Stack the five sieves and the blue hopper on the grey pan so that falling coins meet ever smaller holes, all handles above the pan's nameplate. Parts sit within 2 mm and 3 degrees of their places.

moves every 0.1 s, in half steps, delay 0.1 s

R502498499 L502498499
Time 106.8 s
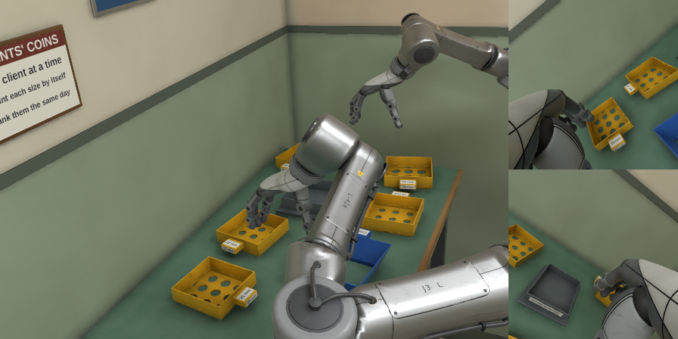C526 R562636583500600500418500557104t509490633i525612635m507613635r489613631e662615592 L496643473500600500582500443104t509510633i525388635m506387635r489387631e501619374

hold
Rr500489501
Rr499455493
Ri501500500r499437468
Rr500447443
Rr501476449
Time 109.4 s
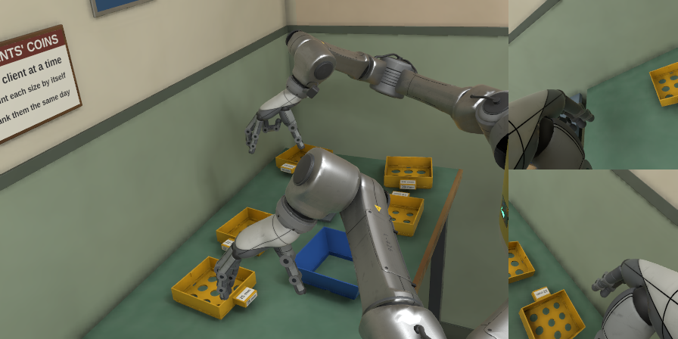C526 R495636556500600500401500515104t509490633i526612635m507613635r489544572e580615609 L485643429500600500599500485104t509510633i525388635m506387635r489387631e533619342

hold
R504510521500514500500t501505501i500497501m500497500
R508520546500530500500t501508501i500493501m500494500
R510534571500548500500t502510500i500490500m500491500
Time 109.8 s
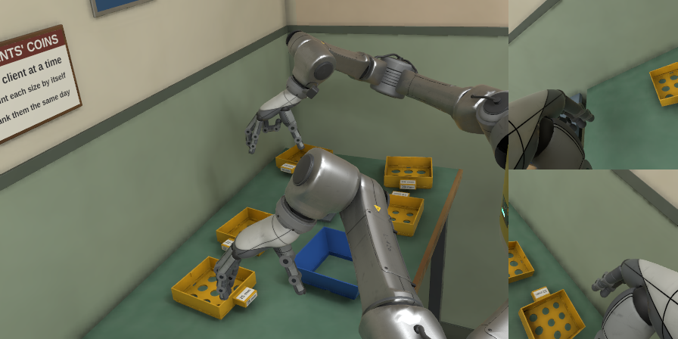C526 R495637558500600500402500518104t509491633i526612635m507612635r489544572e581615609 L484643429500600500599500485104t509510633i525388635m506387635r489387631e533619342

R510546589500560500500t502510500i500490499m500490500
R511554605500572500500t502510500i500491499m500489500
R513558613502578499500t502510500i500491500m500489500
R513558617502580499500t502510500i500490500m500489500
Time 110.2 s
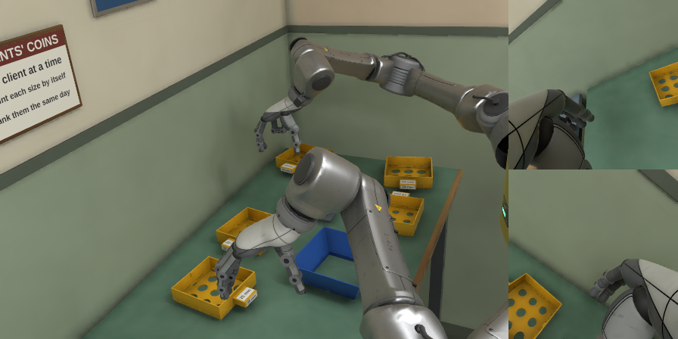C526 R497646575500600499417501556079t511504634i526598635m506600635r489544572e588615612 L484643429500600500599500485104t509510633i525388635m506387635r489387631e533619342

R513562617502580499500t501509500i500494500m500489500
R513560617503580501500t501504500i500495500m500495500
R513560617504580500500t500503500i500495500m500496500
R512560615504580498500t500502500i500497500
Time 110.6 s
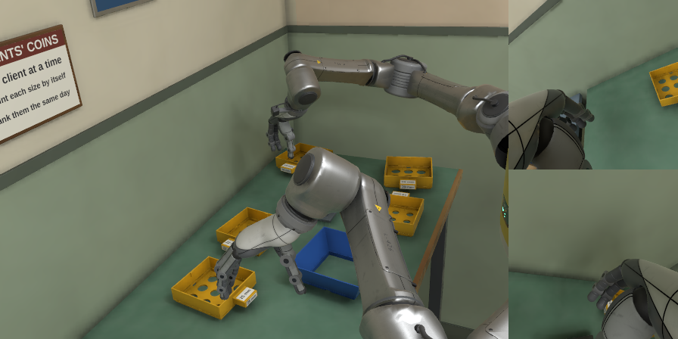C526 R500659600500600498460502592057t513515634i526589635m506587635r489544572e590618613 L484643429500600500599500485104t509510633i525388635m506387635r489387631e533619342

R512562615502578499500t501512499i499493500m500493499r500500497e471522488
R512562615502580499500t500501500i500499500m500499500r500500499e462510483
R512558615504578498500r500500501e450510476
R511552605504572500500r500500502e448516473
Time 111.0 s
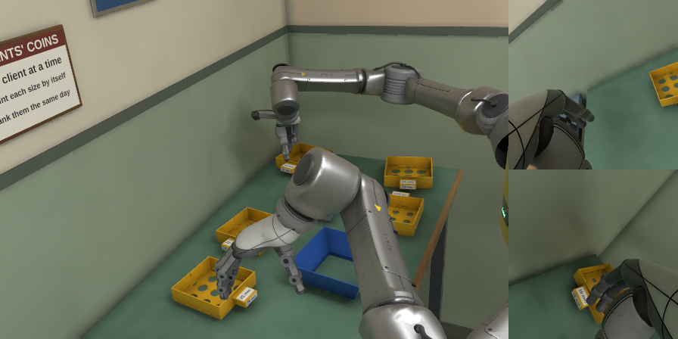C526 R502672624500600498516502599045t514522634i525583635m506582635r489544570e585622611 L484643429500600500599500485104t509510633i525388635m506387635r489387631e533619342

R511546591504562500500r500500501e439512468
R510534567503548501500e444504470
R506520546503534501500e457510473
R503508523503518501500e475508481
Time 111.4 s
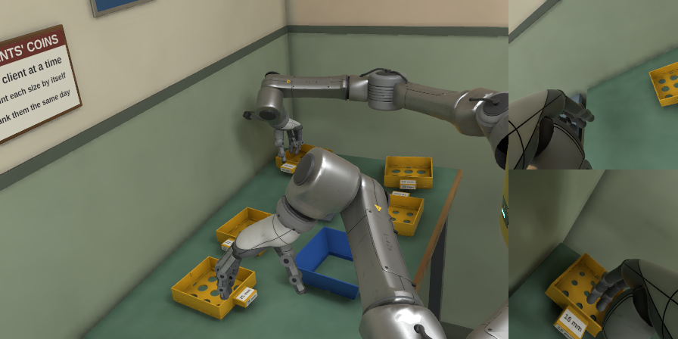C526 R505682644501600499558501582052t513517634i526585635m506585635r489544572e575623606 L484643429500600500599500485104t509510633i525388635m506387635r489387631e533619342

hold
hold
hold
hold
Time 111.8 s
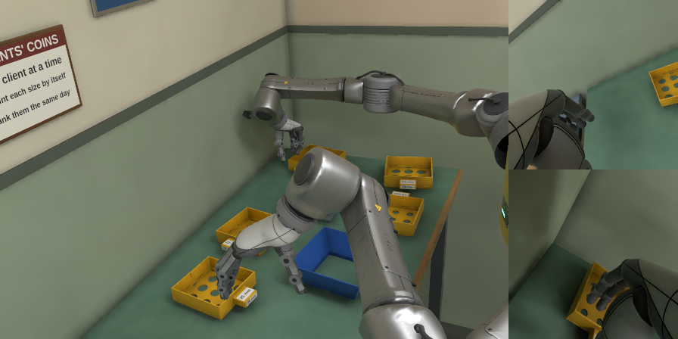C526 R505684647500600499564500577052t513517634i526585635m507585635r489544572e572624604 L484643429500600500599500485104t509510633i525388635m506387635r489387631e533619342

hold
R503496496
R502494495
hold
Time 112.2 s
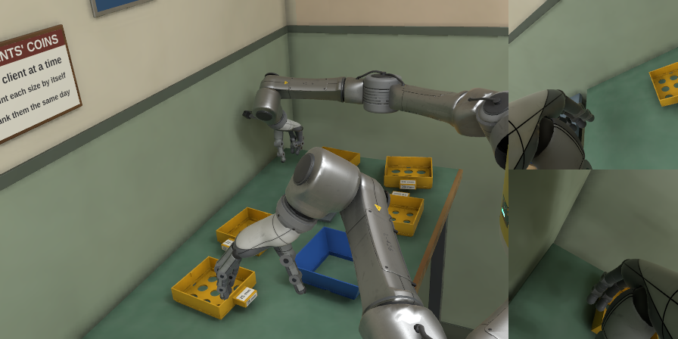C526 R505684647500600500564500577052t513517634i526585635m506585635r489544572e572624604 L484643429500600500599500485104t509510633i525388635m506387635r489387631e533619342

hold
hold
R519498488500498500500
R537498476
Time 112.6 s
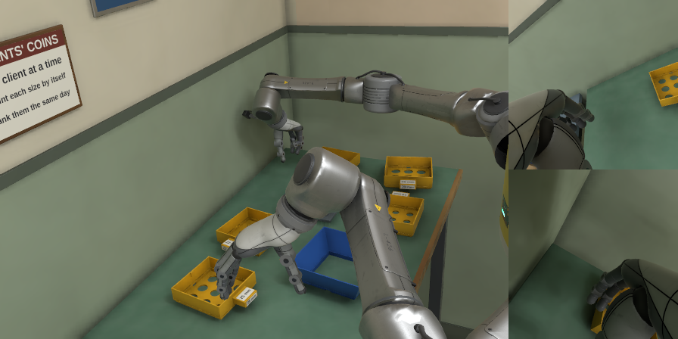C526 R505683646500600500564500577052t513517634i526585635m507585635r489544572e572624604 L484643429500600500599500485104t509510633i525388635m506387635r489387631e533619342

R559496465500496500500
R573496458500494500500
R577496456500494500500
R573496458497494499500e560474525 Le497500504
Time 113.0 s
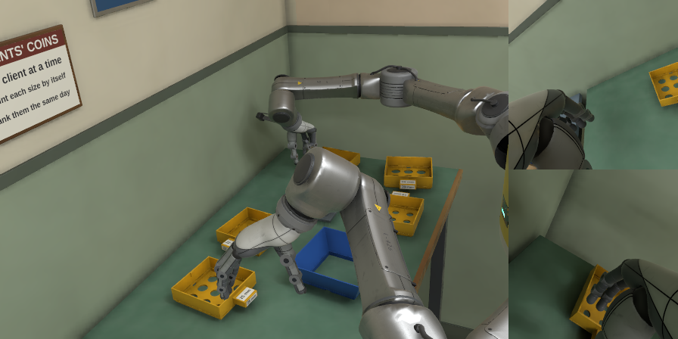C526 R517683639500600501561499579052t513517634i526585635m506585635r489544572e585623611 L485643429500600500599500485104t509510633i525388635m506387635r489387631e533619342

R556498465e543474518
R541498475496498497500
R522498486
hold
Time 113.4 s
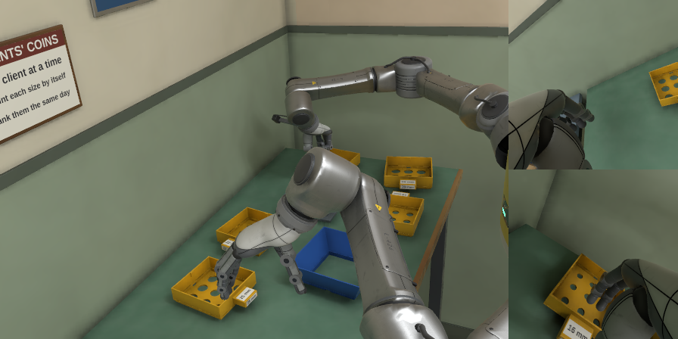C526 R527683633500600500559500581052t513517634i526585635m506585635r489544572e596618615 L484643429500600500599500485104t509510633i525388635m506387635r489387631e533619342

hold
R503498496500500500500
hold
hold
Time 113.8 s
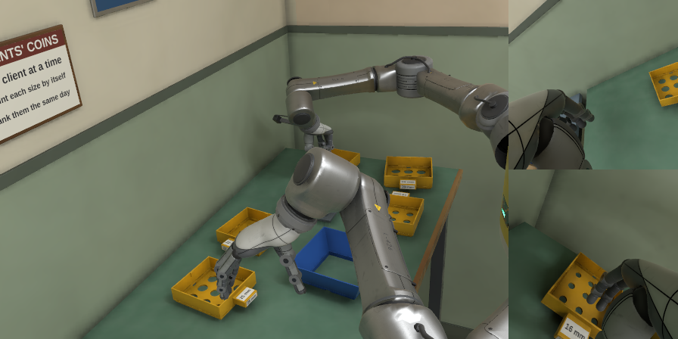C526 R527683632500600500559500581052t513517634i526585635m506585635r489544572e597618615 L484643429500600500599500485104t509510633i525388635m506387635r489387631e533619342

R503512501
R501530502500502500500
R501542502
R500544500
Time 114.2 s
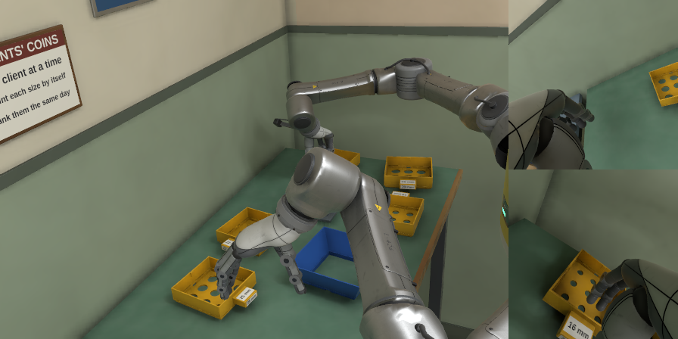C526 R527688633500600500559500580052t513517634i526585635m506585635r489544572e597620615 L484643429500600500599500485104t509510633i525388635m506387635r489387631e533619342

R504536498
R503524496
R504510498
R502502499
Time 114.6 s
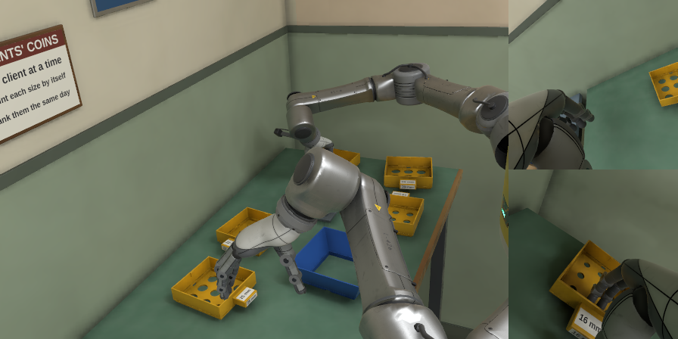C526 R527695633500600500560500580052t513517634i526585635m506585635r489544572e596623614 L484643429500600500599500485104t509510633i525388635m506387635r489387631e533619342

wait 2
Rt500502500i500498500m500498500
Rt501505500i500495500m500495500
hold
Rt501504500i500495500m500495500
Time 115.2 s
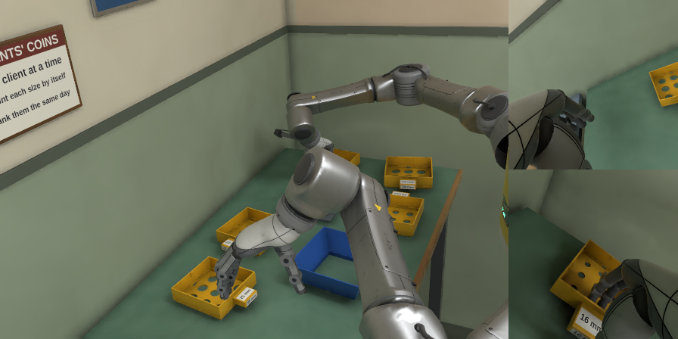C526 R527695633500600500560500580048t513519634i526583635m506583635r489544572e595623614 L484643429500600500599500485104t509510633i525388635m506387635r489387631e533619342

Rt501504500i500495500m500495500
Ri500495500m500495500
Rt500499500i500495500m500495500
Ri500498500m501500500
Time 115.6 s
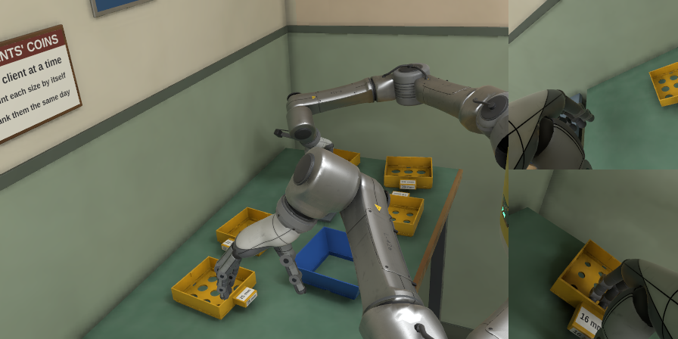C526 R527695633500600500560500580038t514523634i526577635m506577635r489544572e595623614 L484643429500600500599500485104t509510633i525388635m506387635r489387631e533619342

Rt501516497i499494499m500493498r500500498
Rt503534490i498487496m500487495r500500497
R501494497t505543483i497479493m499480491r500500497
R503480496500498500500t504540484r500500497
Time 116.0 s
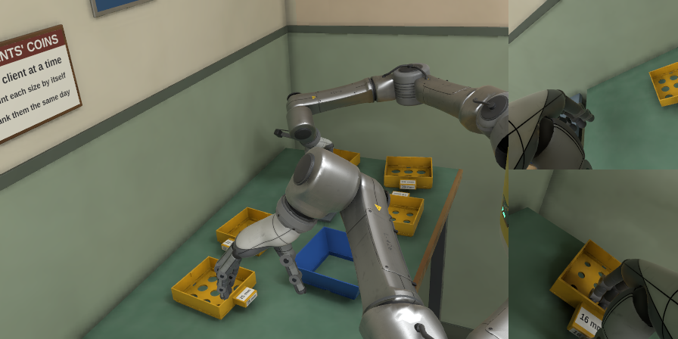C526 R527695633500600500560500580034t514525634i525575635m507575635r489544570e595623614 L484643429500600500599500485104t509510633i525388635m506387635r489387631e533619342

R504464495500492500500t504541484i498477493m499478491r500500497
R507456492500480500500t504540484i498477492r500500497
R508454485500464500500t504540484r500500497
R510452472500442500500t504541484r500501497
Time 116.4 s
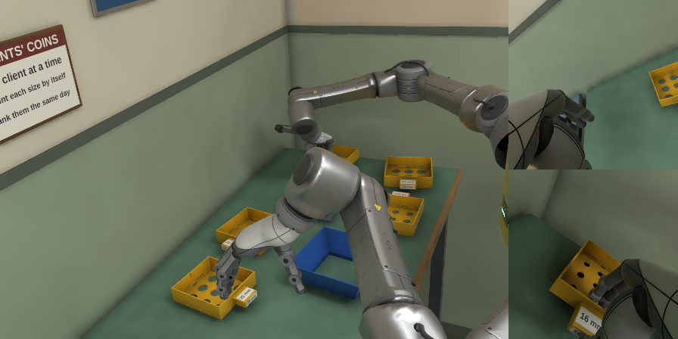C526 R527690632500600499554500584033t515526634i526574635m508575635r489544566e598620615 L484643429500600500599500485104t509510633i525388635m506387635r489387631e533619342

R512450458500424500500t504541484i497478493r500501497
R514452444500418500500t504541484r500501497
R513456433500416500500t504541484r500501498
R511468420498416501500t504541484r500501498
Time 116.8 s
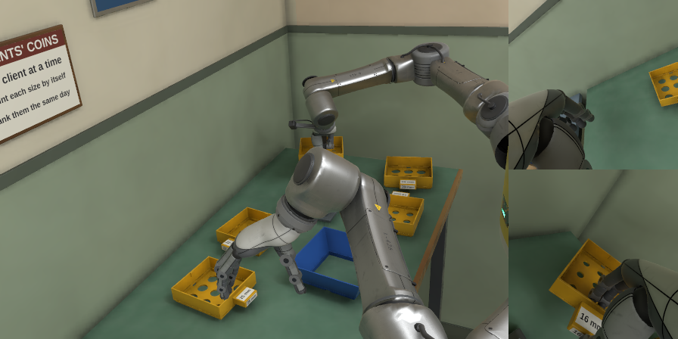C526 R529681625501600500508500600033t514526634i526574635m508575635r489545562e610609617 L485643429500600500599500485104t509510633i525388635m506387635r489387631e533619342

R513482408498414501500t504541484r500502499
R520490393498414501500t504541484
R525492386498414501500t504541484
R528492392498424501500t504541484
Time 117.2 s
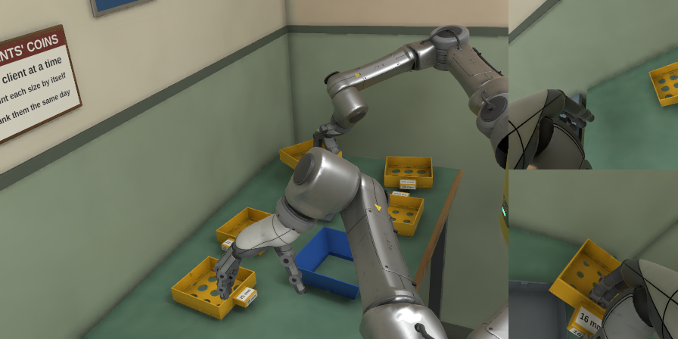C526 R532677606501600501449500586033t514526634i526574635m508575635r489547560e622600616 L484643429500600500599500485104t509510633i525388635m506387635r489387631e533619342

R527492403498436501500t504541484
R523494426496454502500t504541484
R517496449496470500500t504541484
R509498473497484499500t504541484
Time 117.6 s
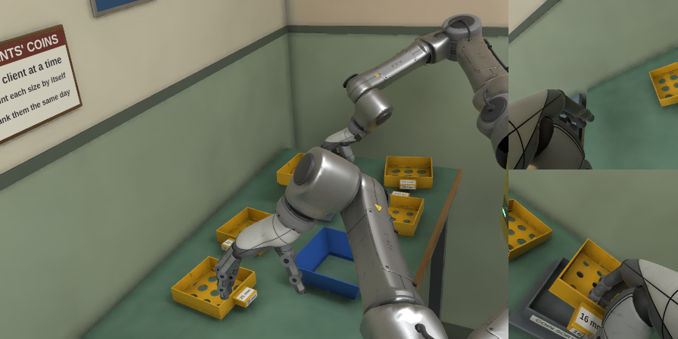C526 R536676587500600501415500553033t514526634i526574635m508575635r489547560e628594615 L484643429500600500599500485104t509510633i525388635m506387635r489387631e533619342

R503498489t504541484
Rt504541484
Rt504541484
Rt504541484
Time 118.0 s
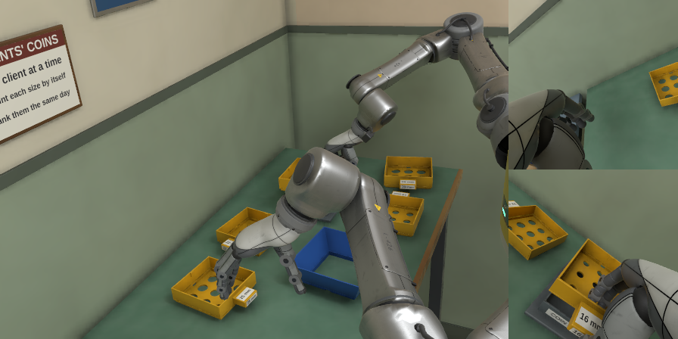C526 R537676583501600500412501547033t514526634i526574635m508575635r489547560e629593615 L484643429500600500599500485104t509510633i525388635m506387635r489387631e533619342

R502496499499500503500t504541484
R503502501502500504500t504541484
R504512500509502504500t504541484
R504520500512504505500t504541484
R503522501514504506500t504541484
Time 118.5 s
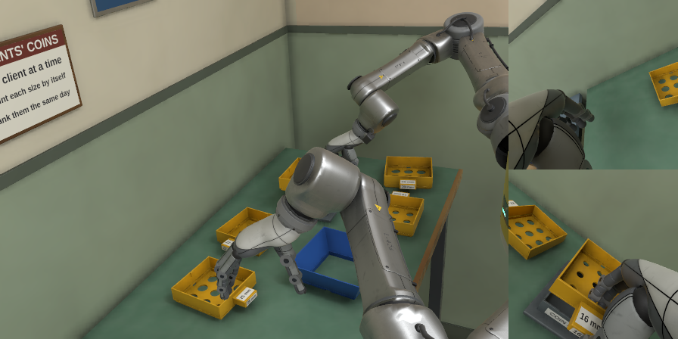C526 R538677584500600502412499547033t514526634i526574635m508575635r489547560e629593615 L484643429500600500599500485104t509510633i525388635m506387635r489387631e533619342

R503518501512502505500t504541484
R502514499t504541483
R503510496t504541483
R503506496t504541484
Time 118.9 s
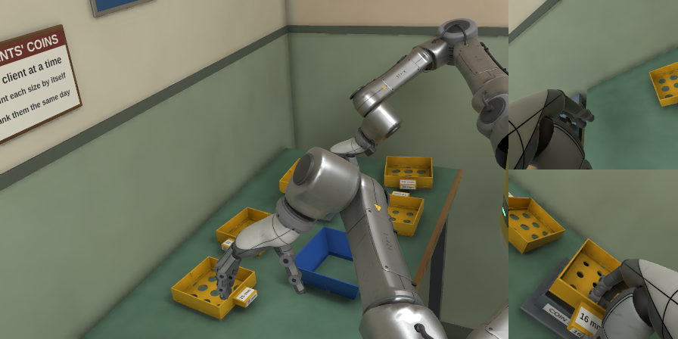C526 R538681584497600509413493549033t514526634i526574635m508575635r489547560e626597616 L484643429500600500599500485104t509510633i525388635m506387635r489387631e533619342

R504504494t504541484
R504502494t504541484
R504500491t504541484
R504498491t504541484
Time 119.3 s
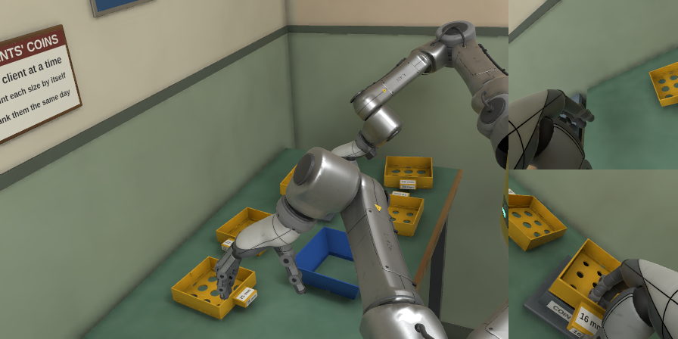C526 R538683583497600509413493549033t514526634i526574635m508575635r489547560e625599616 L484643429500600500599500485104t509510633i525388635m506387635r489387631e533619342

R503498492498500501500t504541484
R503500496496500500500t504541484
R502502499493500499500t504541484m498478491
R502504499492498497500t504541484
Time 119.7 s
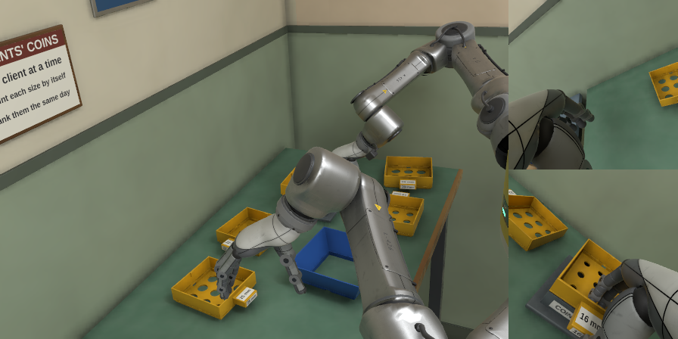C526 R538683583497600508413493549033t515526634i526574635m508575635r489547560e625599616 L484643429500600500599500485104t509510633i525388635m506387635r489387631e533619342

R500502500492498497500t504541484
R501502502492500497500t504541484
R501500502t504541483
Rt504541484
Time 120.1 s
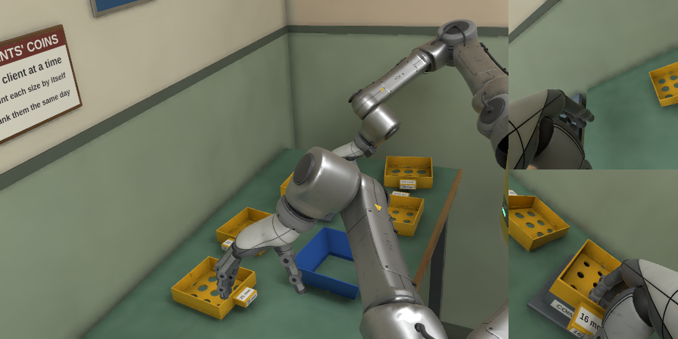C526 R538684583499600502413498549033t514526634i526574635m507575635r489547560e626598616 L484643429500600500599500485104t509510633i525388635m506387635r489387631e533619342

Rt504541484
Rt504541484
Rt504541484
Rt504541484
Rt504541484
R504498498t504541484
Rt504541484
Rt504541484
Rt504541484
Rt504541484
R502498499500500500500t502532489i498483495m499483493
Rt500511498i499494499m499494499
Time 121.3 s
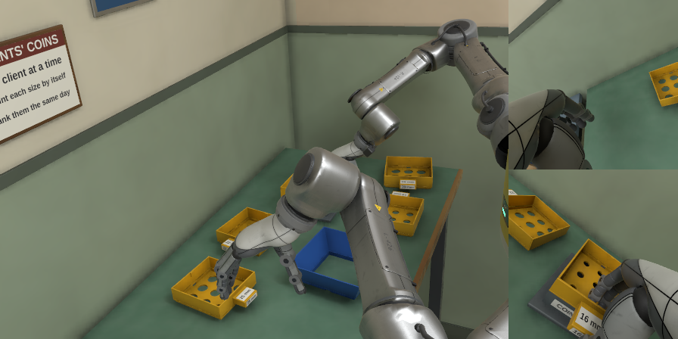C526 R538685583499600501413498549033t514526634i526574635m508575635r489547560e626597616 L484643429500600500599500485104t509510633i525388635m506387635r489387631e533619342

Rt500499500i500501500m500501500
hold
Ri500501500
Rt500500499m500500499
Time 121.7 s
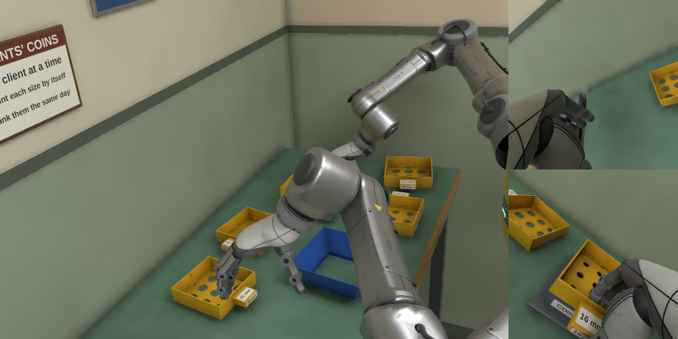C526 R538685583499600501413498549038t514523634i526577636m508577635r489547560e626597616 L484643429500600500599500485104t509510633i525388635m506387635r489387631e533619342

Rt500498500i500502500m500502500
Rt499494500i500507500m500507500r500499503
Rm499507500r500497506
Rt500497500i499504500m499503500r500497507
R502494499r500498507
R502474499499500498500t500498500i500502500m500502500
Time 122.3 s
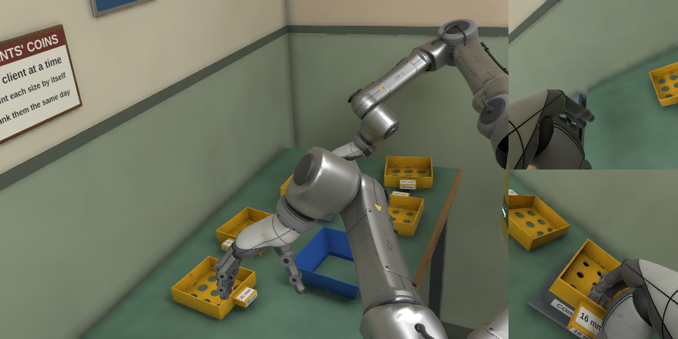C526 R538685583499600501413498549049t513518634i526583636m507583635r489544566e626597616 L484643429500600500599500485104t509510633i525388635m506387635r489387631e533619342

R504454498r500500503
R504446500499504498500
R510450502497510499500
R521466505497524499500
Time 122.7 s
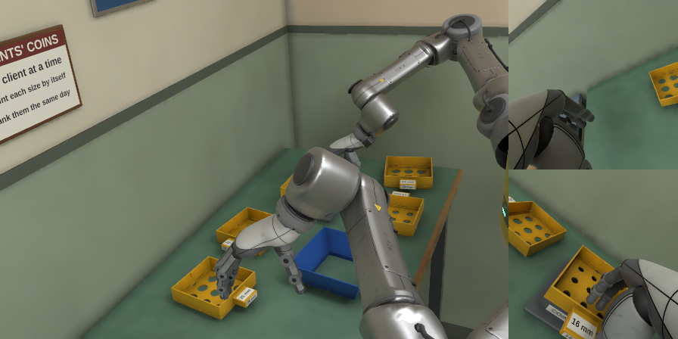C526 R538677584500600501413500550053t513516634i526585636m507585635r489544571e629593615 L484643429500600500599500485104t509510633i525388635m506387635r489387631e533619342

R534480510500540500500
R554492513502560499500
R571500515502578499500
R581512513502588499500
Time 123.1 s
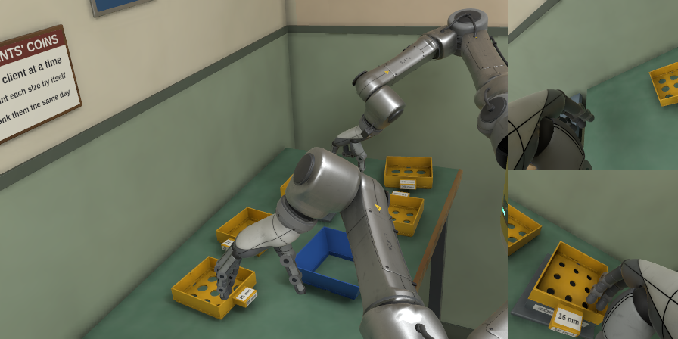C526 R545673585500600499430500572053t513516634i526585636m507585635r489544571e631591614 L484643429500600500599500485104t509510633i525388635m506387635r489387631e533619342

R586522505501590497500
R589530499501590497500
R593532493501590497500
R586530488501582497500e466542508
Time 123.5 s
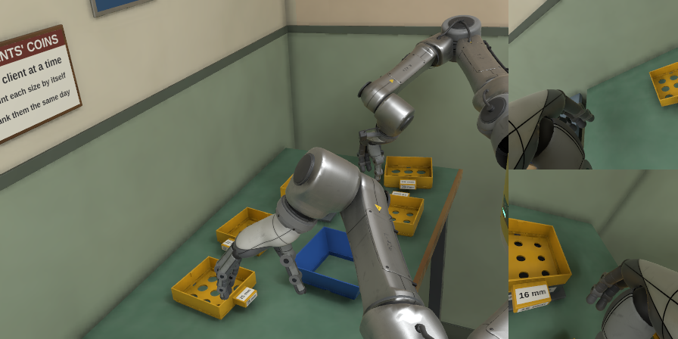C526 R562677587499600499486501599053t513516634i526585636m507585635r489544571e626596615 L484643429500600500599500485104t509510633i525388635m506387635r489387631e533619342

R574524482503570496500e468536507
R554518483503554496500e474530507
R538514487501540497500e485524506
R521508494499522498500
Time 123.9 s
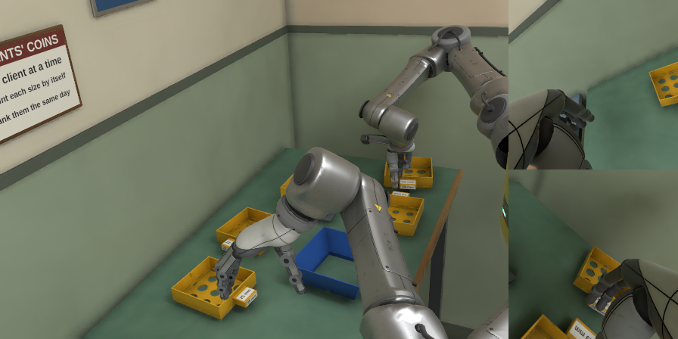C526 R577682584499600500536500593053t513516634i526585636m507585635r489544571e622602617 L484643429500600500599500485104t509510633i525388635m506387635r489387631e533619342

R510502497
hold
hold
R502516499
